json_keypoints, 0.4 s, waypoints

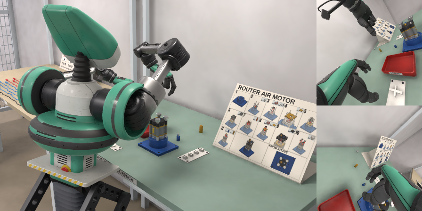R 530 -68 207, -3 -1 -100, 24 -97 1, 34, tips 15 22 124, 24 71 126, 6 71 126, -10 40 66, -21 39 59. L 567 144 122, 15 -31 -94, -37 86 -34, 68, tips 15 -5 125, 24 -88 125, 6 -88 125, -10 -40 66, -22 -39 60. Base. Camera -861 -849 722, 81 48 -34, 51 -86 1
{"right": {"points": [533.7, -66.6, 327.3, 523.7, -41.8, 207.2, 536.9, -94.6, 207.6], "thumb": [14.9, 21.9, 124.5], "index": [24.1, 71.2, 125.7], "middle": [5.9, 71.4, 125.6], "ring": [-9.6, 39.8, 65.8], "little": [-21.2, 39.2, 59.4]}, "left": {"points": [548.8, 181.6, 234.4, 550.5, 182.4, 106.6, 582.7, 106.3, 136.8], "thumb": [14.6, -5.2, 124.6], "index": [24.2, -88.2, 125.4], "middle": [6.1, -88.2, 125.5], "ring": [-9.9, -40.2, 65.9], "little": [-21.6, -39.0, 59.8]}, "base": [0.0, 0.0, 0.000]}

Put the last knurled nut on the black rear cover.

{"right": {"points": [619.9, -175.0, 282.0, 595.0, -159.7, 162.5, 625.2, -204.9, 162.8], "thumb": [15.4, 22.0, 125.0], "index": [24.1, 71.3, 125.7], "middle": [5.8, 71.5, 125.5], "ring": [-9.6, 40.2, 65.4], "little": [-20.9, 39.3, 59.0]}, "left": {"points": [549.4, 181.3, 233.9, 551.0, 182.2, 106.1, 583.2, 106.0, 136.4], "thumb": [14.7, -4.4, 124.6], "index": [24.2, -88.3, 125.4], "middle": [6.1, -88.4, 125.5], "ring": [-9.9, -40.2, 66.0], "little": [-21.4, -39.0, 59.8]}, "base": [0.1, 0.1, 0.000]}
